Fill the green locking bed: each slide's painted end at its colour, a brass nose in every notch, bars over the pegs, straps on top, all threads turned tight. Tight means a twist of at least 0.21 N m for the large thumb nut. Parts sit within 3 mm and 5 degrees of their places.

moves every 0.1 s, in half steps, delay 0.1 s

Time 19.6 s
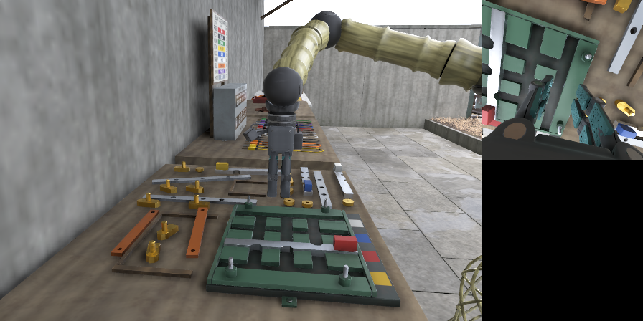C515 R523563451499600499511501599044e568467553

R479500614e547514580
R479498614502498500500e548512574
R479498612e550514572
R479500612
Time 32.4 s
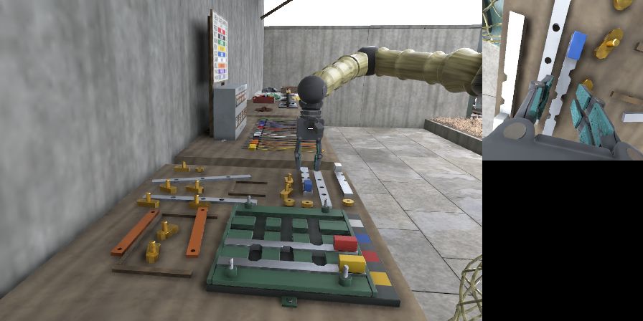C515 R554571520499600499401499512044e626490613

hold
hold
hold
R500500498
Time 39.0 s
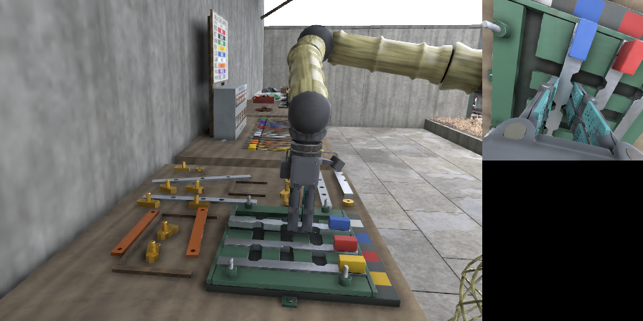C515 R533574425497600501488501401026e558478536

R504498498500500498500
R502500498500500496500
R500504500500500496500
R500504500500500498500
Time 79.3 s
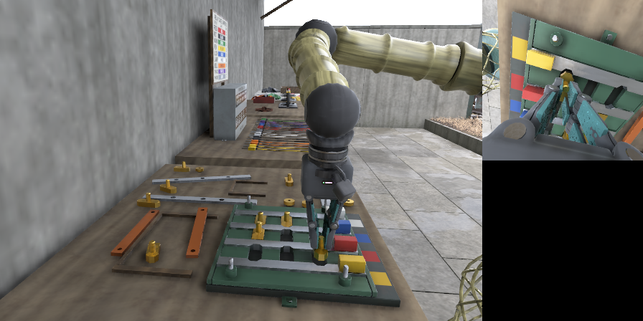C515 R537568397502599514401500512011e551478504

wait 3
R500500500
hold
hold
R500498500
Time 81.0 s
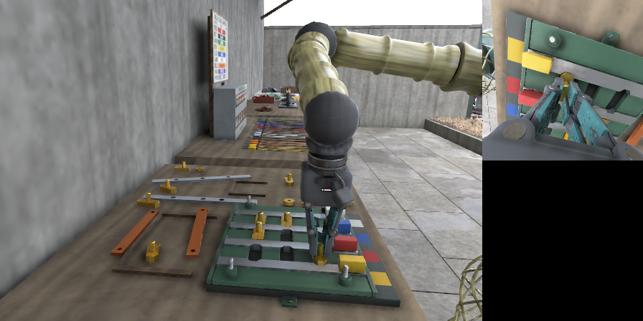C515 R537572397501599513401500512012e551480504

R501514508482500501500
R500510504488500501500
hold
hold
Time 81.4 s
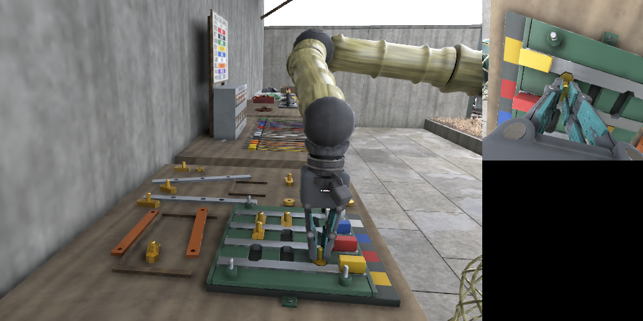C515 R537575398499600500401499512012e551484512

R502498500
hold
hold
R500500500500500500514
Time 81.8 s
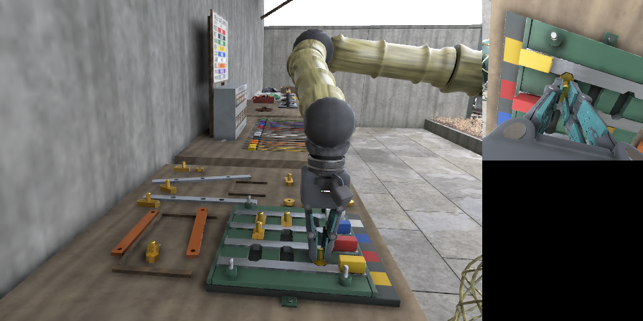C515 R537575398499600500401499512011e551484512

hold
hold
hold
R500488500
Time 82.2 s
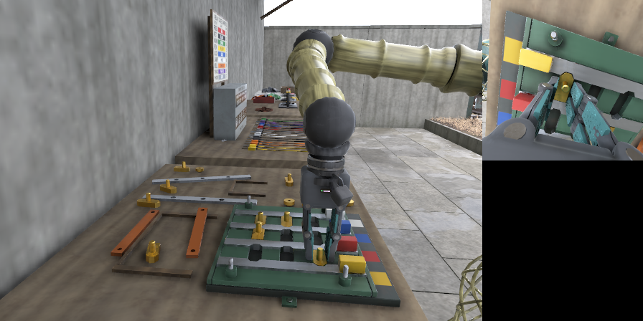C515 R537575398499600500401499512026e551484512

R498466502
R484452519500506500500
R462450545500516500500e509482541
R441462567500528500500
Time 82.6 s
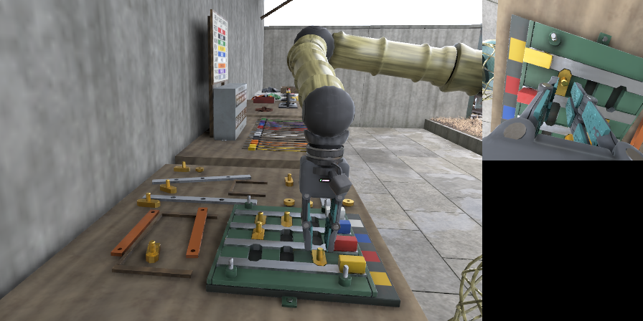C515 R536569400499600500401499513026e552481514

R428480582500538500500
R423494587500546500500
R421498587500550500500
R423500589502552500500
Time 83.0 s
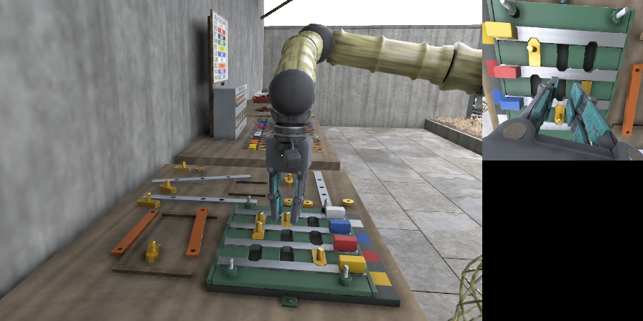C515 R521564416499600500408499540026e555479528

R423500589502556500500e514508549
R423498587500558500500
R423500589500560500500
R423500589500562502500
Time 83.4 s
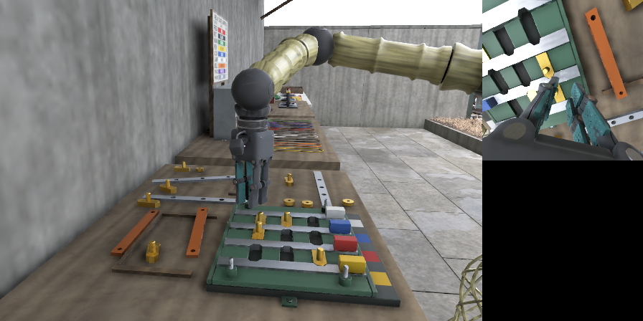C515 R505564436500600500432500574026e559480539

R425500586502562502500
R425498586502562502500
R423498587500562502500
R423500589500560502500
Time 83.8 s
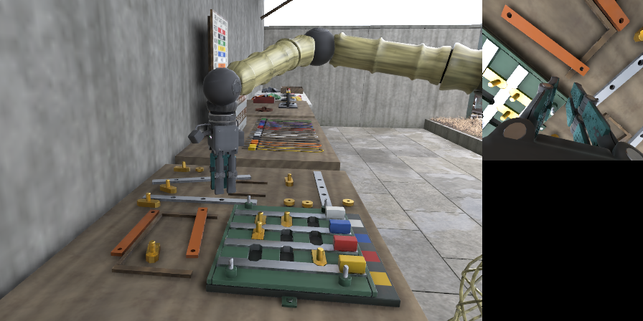C515 R488563455500600500473500596026e561480546

R423502589500558500500
R423500587500556500500e500514506
R423500587502554502500e500514502
R425500586502550502500e496514494
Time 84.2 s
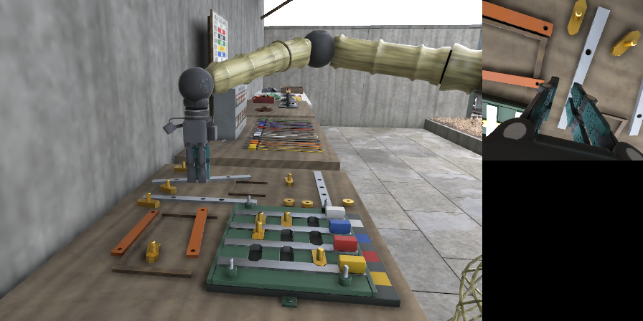C515 R471564475501600500518500598026e562482549

R425500584500546502500
R430506580500540502500
R438514571502532502500
R456524550502522502500
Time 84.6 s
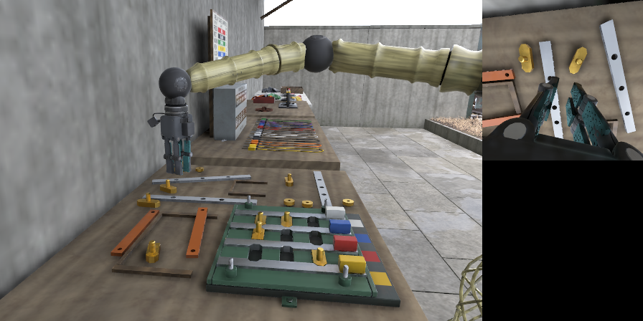C515 R455564494500600500551500586026e561486546

R478534522
R494530504
R500514498
hold
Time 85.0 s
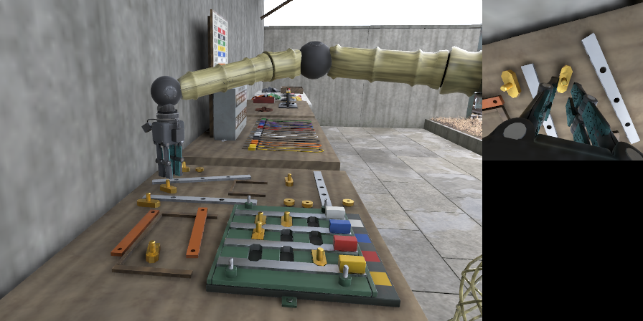C515 R448570501500600500560500580026e559490543

R502498498500500500500
hold
R500506498
R500514498
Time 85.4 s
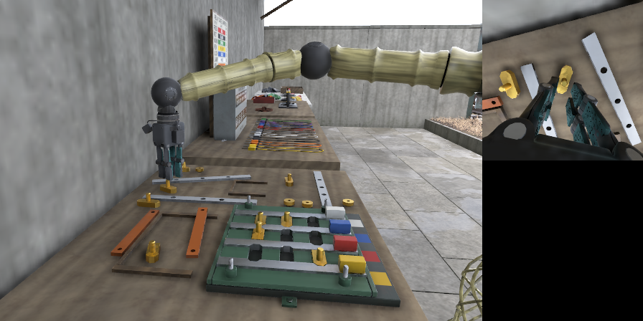C515 R448571501500600500560500580026e559490543

R502522498500502500500
R502524498
R502520498
R500516498
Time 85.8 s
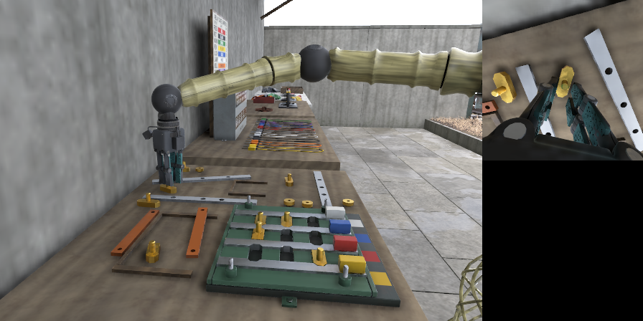C515 R448576501500600500560500580026e558493542

R500512498
R502508500
hold
hold
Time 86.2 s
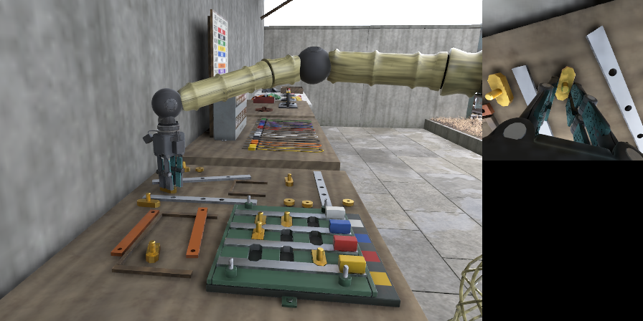C515 R448578501500600500560500580026e558494542

R500498498
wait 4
R502498498
hold
hold
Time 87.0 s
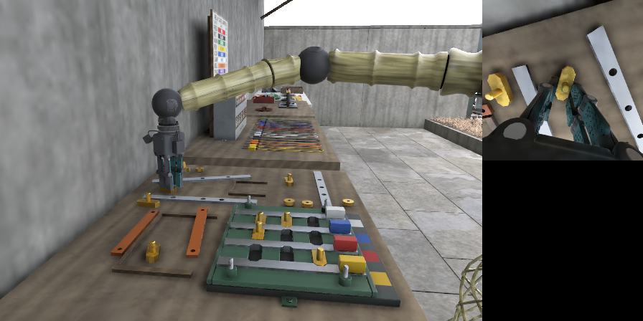C515 R449578500500600500560500580026e558494542

hold
R500500498500500500475
hold
R502498500
R502498500
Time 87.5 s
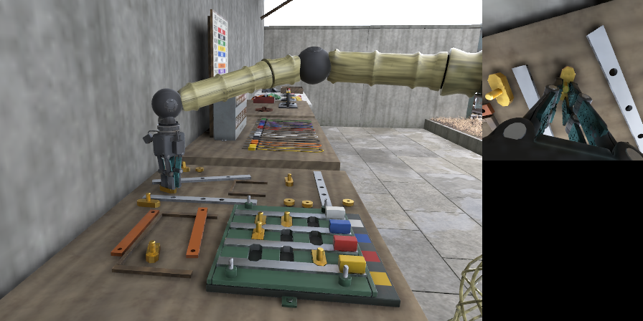C515 R448578500500600500560500580011e558494542

R502486498
R502466498
R505440490500496500500
R516418475500492500500
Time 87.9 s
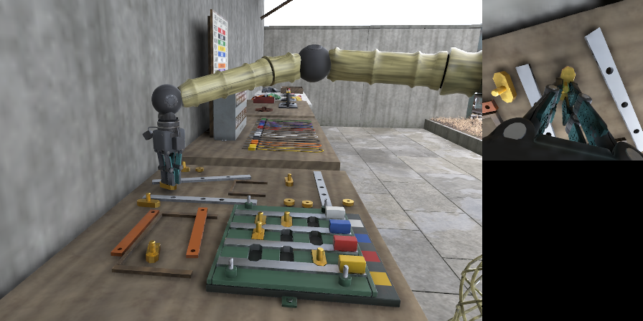C515 R449574500500600500560500580012e558492543

R532420451502480500500
R546444426504464498500
R557470409504452498500
R560488401504444498500
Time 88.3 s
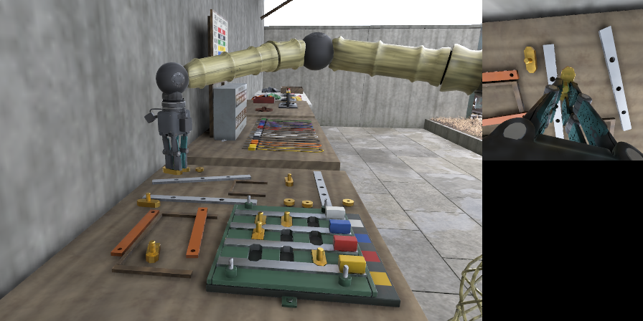C515 R456560488500600502543498590012e560483544

R562496401504438496500
R560498401504436496500
R560498399504432496500e490500473
R562498399504430496500
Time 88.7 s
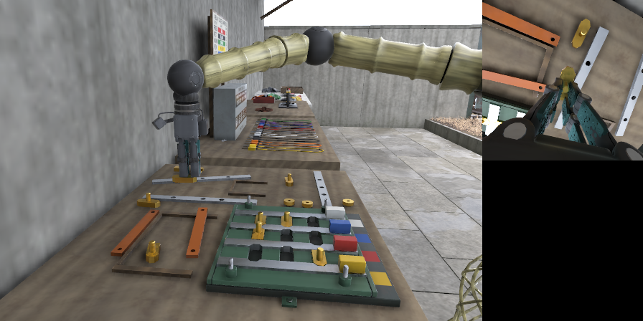C515 R471559464501600506490494599012e559480539

R562498401503428494500
R562498401503428494500
R562498401503430492500
R562498401503430492500
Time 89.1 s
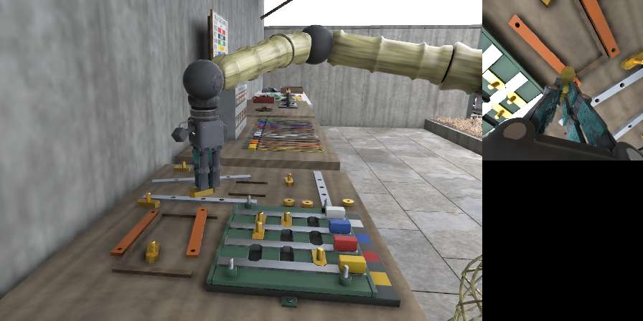C515 R483559445501600509445493583012e556479533

R560498403501432492500
R560498403501436492500
R560500403501440492500
R562502403502444494500
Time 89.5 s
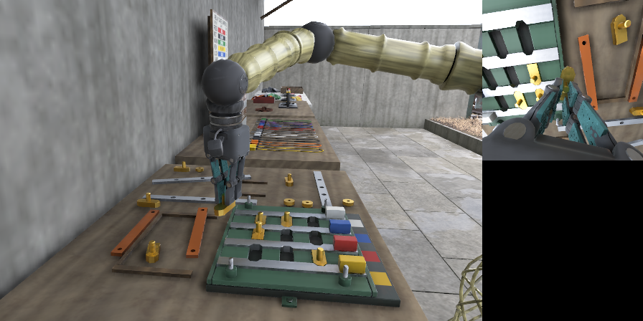C515 R496559423502599512411497546012e553478520

R557508411502454494500e489514439
R548518424502464494500
R532530447500476496500
R516536473500488498500
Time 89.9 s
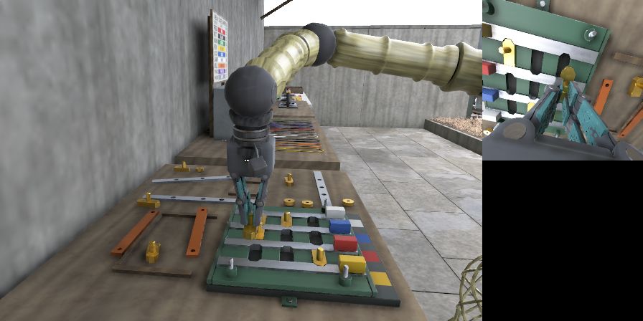C515 R507562405503599514401500515012e551480507

R507530491
hold
hold
hold
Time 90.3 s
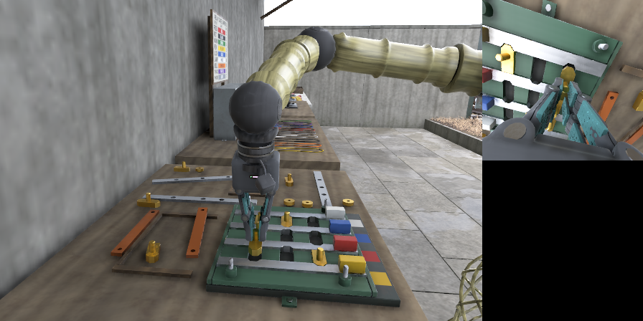C515 R508568403503599514401501512012e550483503

hold
R500504500
R498510500498500502500
R500512500
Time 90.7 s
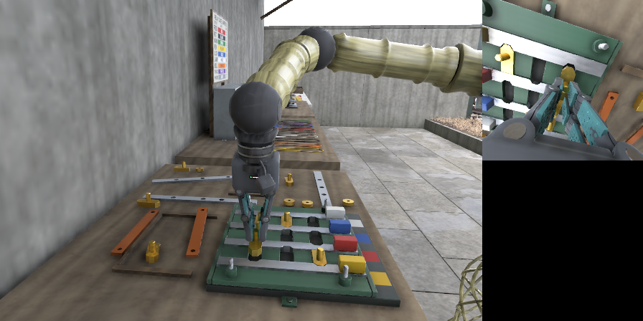C515 R508568403503599514401501512012e550483503

R500510500
R500508496
R499504492
R500506496494500500500
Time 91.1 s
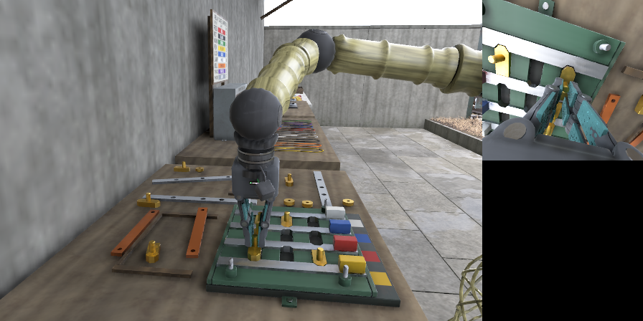C515 R508571403502599514401500512012e550485503

R502512502486500501500
R502518506480500504500
R501518508482500503500
R500510506488500501500
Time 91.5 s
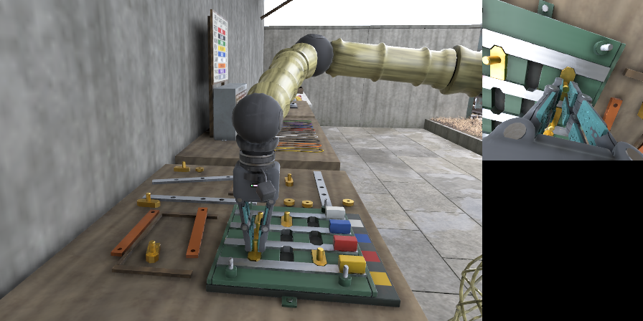C515 R508574403500600503401500512012e550487509

hold
hold
hold
R500498500500500500513
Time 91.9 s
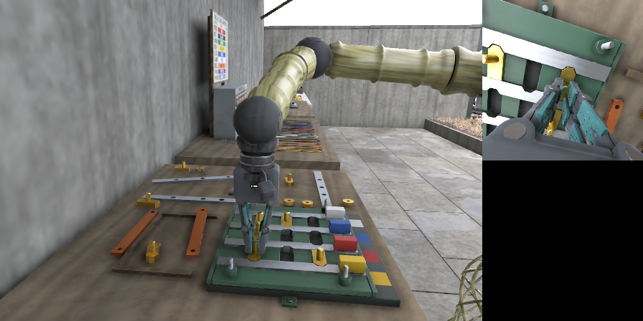C515 R508575404500600500401500512012e551489512

hold
hold
hold
R500490500
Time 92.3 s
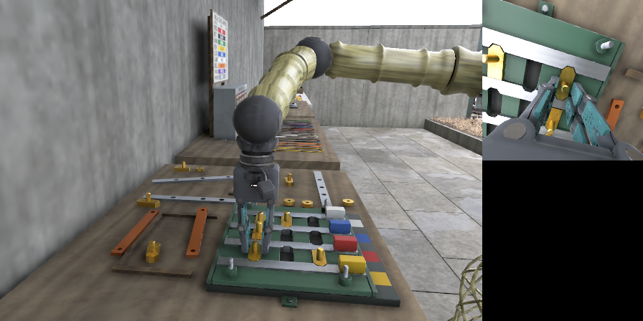C515 R508575404500600500401500512025e551489513

R500468502
R485452515500508500500
R461450539500518500500
R439462563500532500500
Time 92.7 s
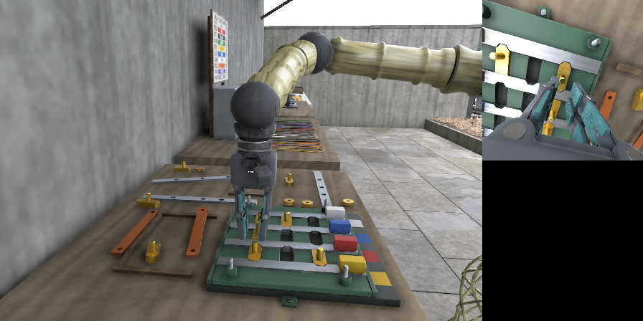C515 R506567406500600500401500517025e551486514

R424480578500544500500
R421494583500554500500
R419498583500560500500
R419500583500564500500e504508526
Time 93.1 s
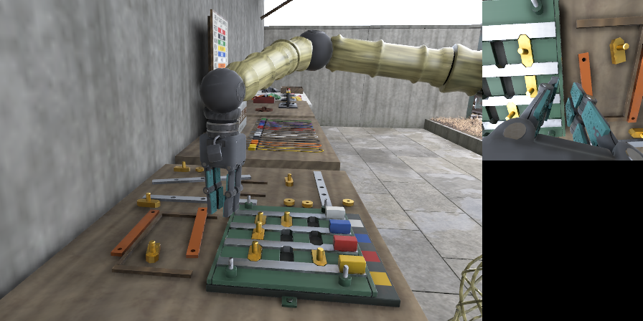C515 R489563423500600500413500550025e553483522

R419500583502566500500e504510520
R421500583502568500500
R421500583500568502500
R421500583500566502500
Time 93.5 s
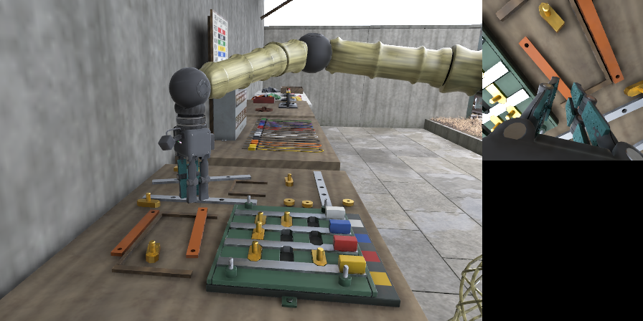C515 R472563442501600500448501586025e554485526

R421500583502564502500
R421500583502562500500
R420500581500558500500
R426506574500548502500
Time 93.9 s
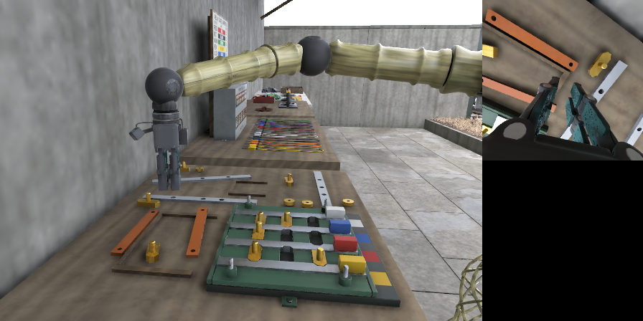C515 R454564460501600499494501600025e553487526

R437514565502538502500
R454524548502524502500
R476534522502510502500
R494532504
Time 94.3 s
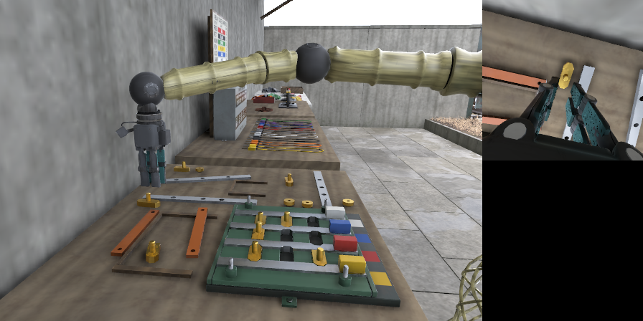C515 R442567473501600499519501598025e552493520

R500514498
hold
hold
hold
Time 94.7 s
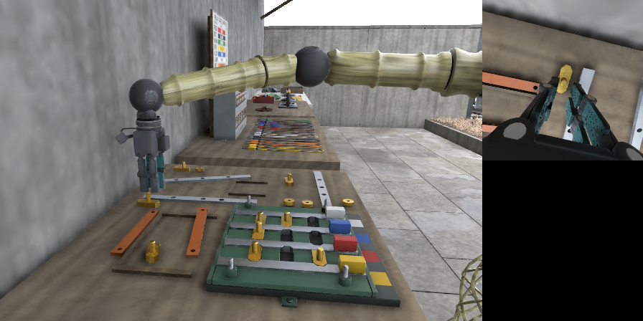C515 R442570473500600500519500598025e551495519

hold
R500510498
R502520498
R502526498
R500524498
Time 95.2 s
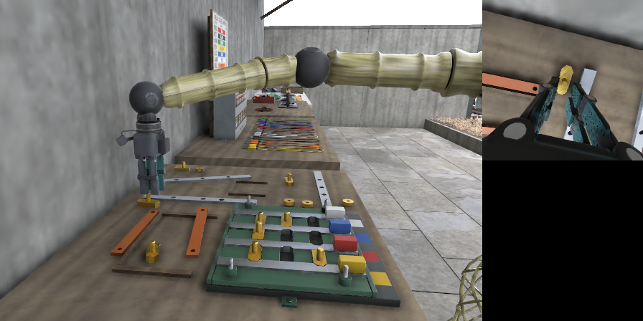C515 R442573473500600500519500598025e551496519

R500520498
R502514498
R502508500
R500504500
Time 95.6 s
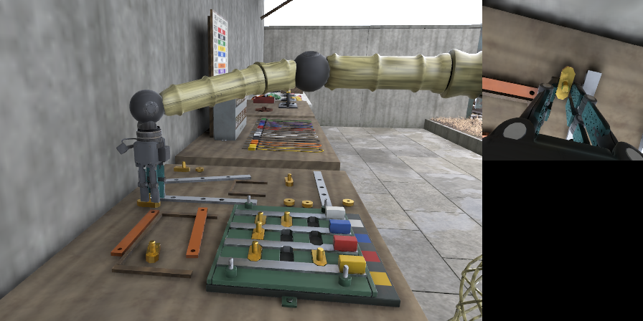C515 R442577473500600500519500598025e551499518

R500502500
hold
hold
hold
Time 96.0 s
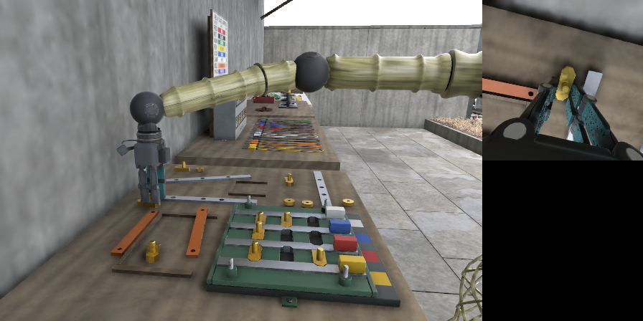C515 R442578473500600500519500598025e551499518

R500500498500498502476
hold
R502498500500500500500
hold
R500486500
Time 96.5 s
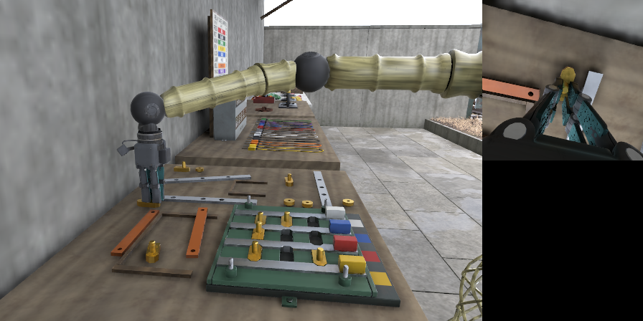C515 R442578473500600500518500598012e551499518

R500466498
R509440493500498500500
R527420486500494500500
R550422474502484500500
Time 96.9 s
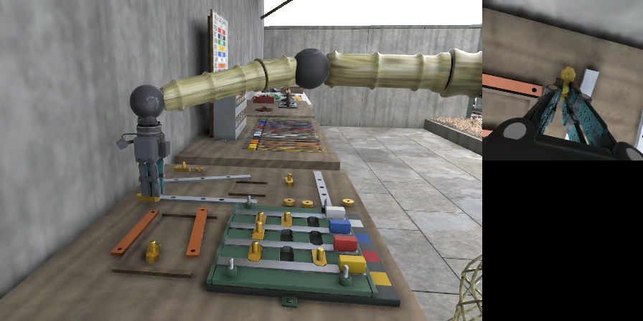C515 R442572472500600500518500598012e551495520

R575444458502472500500
R592470448502462498500
R600488446504456498500
R602496443504452496500e513486535
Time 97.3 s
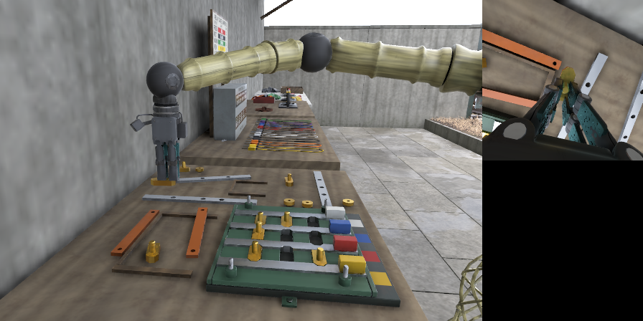C515 R460560463499600502494498600012e556482533

R602498443504448496500
R600500444504446496500
R600500444506446496500
R602498443505444494500
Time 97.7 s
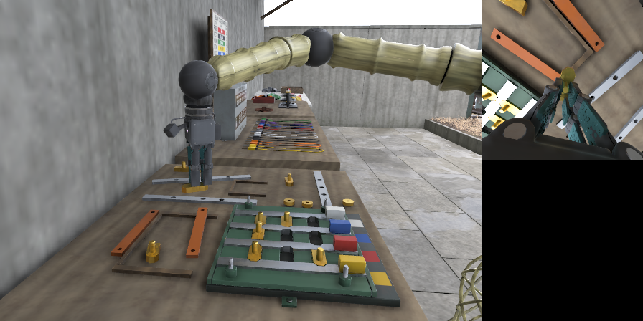C515 R481560451499600505457495590012e558479538

R604498443505442494500
R602500443503442494500
R602500443503444494500
R602500441505446492500e494496480
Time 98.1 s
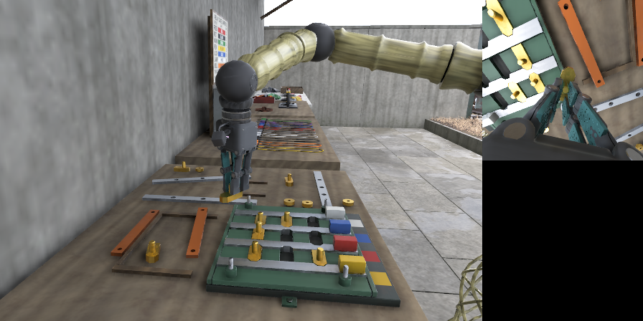C515 R501560440500600509427494568012e559476537

R602500441505448492500
R600502444503452492500
R600500444503456494500
R592508448503462494500
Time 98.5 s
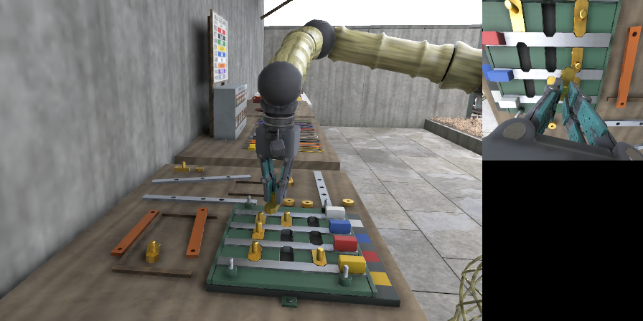C515 R522560428501599512406496535012e557475533

R579520455502470494500
R556532467502480496500e488524473
R529538484e491526485
R510532495
